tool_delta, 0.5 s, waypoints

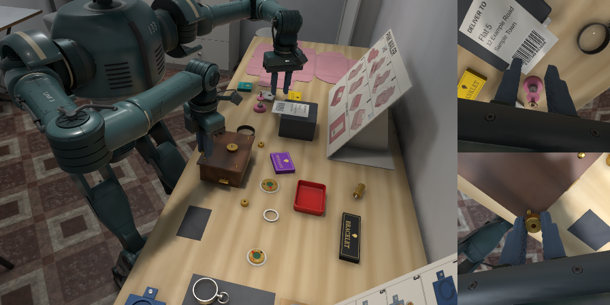R -52 539 666, 0 100 0, 61 0 -79, 18. L 168 511 934, 0 100 0, -98 0 -21, 29. Base. Camera 646, 1 63 77, 100 -2 0

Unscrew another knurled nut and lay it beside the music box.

R472574517500500616491 L500500500 B500501500
